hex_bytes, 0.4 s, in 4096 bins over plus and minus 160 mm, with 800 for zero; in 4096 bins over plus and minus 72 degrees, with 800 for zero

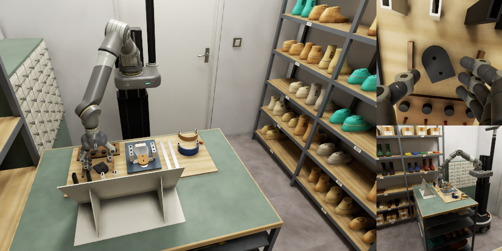R -405 800 886, 0 100 0, -94 0 -34, 67, tips 0 -46 176, 30 44 178, 0 44 178, -30 44 178. Base. Camera 858, 2 55 84, 100 -4 0

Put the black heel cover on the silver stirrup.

8567D77DB7F67F8C8769180079A800800867800800867800800867800800800800
